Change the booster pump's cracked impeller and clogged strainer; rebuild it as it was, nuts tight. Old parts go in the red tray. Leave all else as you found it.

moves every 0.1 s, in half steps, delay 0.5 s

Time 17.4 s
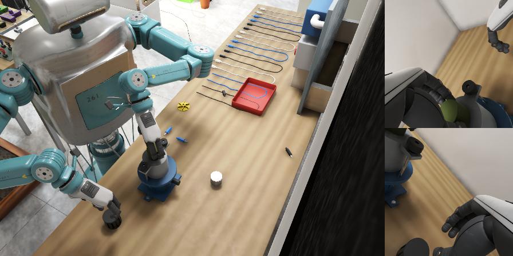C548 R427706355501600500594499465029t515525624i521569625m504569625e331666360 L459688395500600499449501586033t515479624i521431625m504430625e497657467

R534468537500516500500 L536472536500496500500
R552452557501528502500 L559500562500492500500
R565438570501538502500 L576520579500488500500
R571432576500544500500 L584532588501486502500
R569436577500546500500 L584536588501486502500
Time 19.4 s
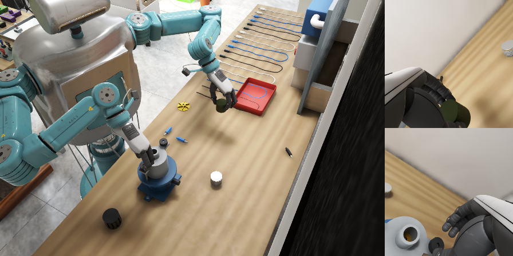C548 R453684384501600501564500424031t515524624i521570625m504570625e380654360 L519698458500600499419500559033t515479624i521431625m504430625e508657546

L564528568500490500500
L546520549
L527512527501496497500
L512506514
hold
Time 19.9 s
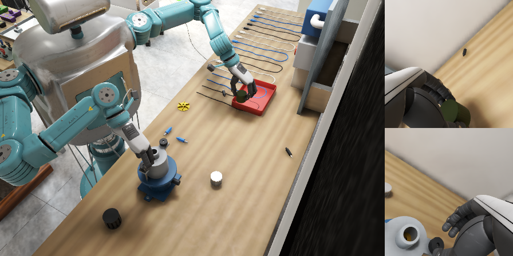C548 R453684384501600501565500424031t515524624i521570625m504570625e380654360 L541707481500600500412500547033t515479624i521431625m504430625e498653563

hold
hold
hold
L499502498
L497518495499500503500
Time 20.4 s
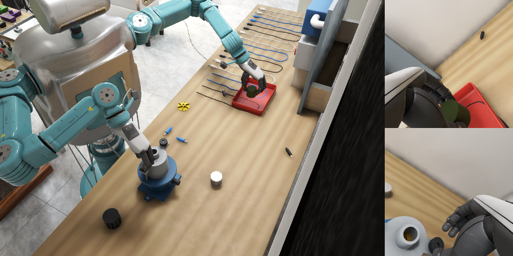C548 R453684384501600501565500424031t515524624i521570625m504570625e380654360 L551712492501600500410501543033t515479624i521431625m504430625e495651567

L494538494
L496550498
L497552499500502500500
L498542501
L498530501500500500500t501490498i500506499m500503499
L500514500500498500500t500497500i500502500m500501500
Lt500501500i500499500m500499500
